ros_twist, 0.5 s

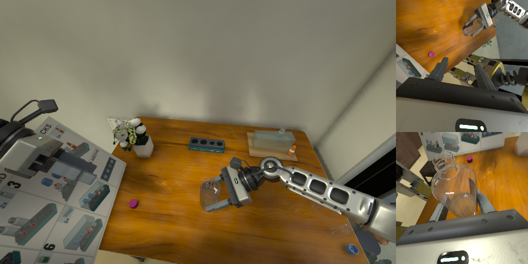R 331 -12 77, -22 85 -49, 97 25 0, 61. L 292 256 259, 1 -69 -73, -63 -57 53, 63. Base. Camera 121 5 569, 71 4 -70, 6 -100 0

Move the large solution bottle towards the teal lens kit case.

right_twist: {linear: {x: 0.031, y: -0.165, z: -0.021}, angular: {x: 0.00, y: -0.01, z: 0.13}}
right_gripper: {position: 0.050}
left_twist: {linear: {x: 0.054, y: -0.228, z: -0.132}, angular: {x: -0.29, y: -0.42, z: -0.68}}
left_gripper: {position: 0.078}
cmd_vel: {linear: {x: 0.000, y: 0.000}, angular: {z: 0.000}}
